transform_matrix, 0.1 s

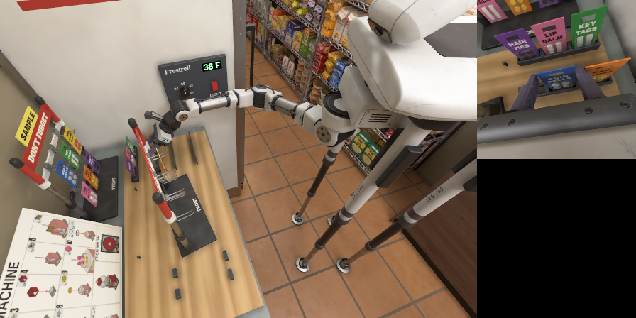R 961 -28 977, 68 28 -68, 38 -93 0, 60. Base. Camera 529 583 1683, 5 -62 -78, -100 -6 -1
matrix: 0.626 0.377 0.682 0.961 0.255 -0.926 0.278 -0.028 0.737 0.000 -0.676 0.977; gripper: 0.060
base: 0.000 0.000 0.000

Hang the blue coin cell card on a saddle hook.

matrix: 0.626 0.377 0.683 0.961 0.254 -0.926 0.278 -0.028 0.737 0.000 -0.676 0.978; gripper: 0.057
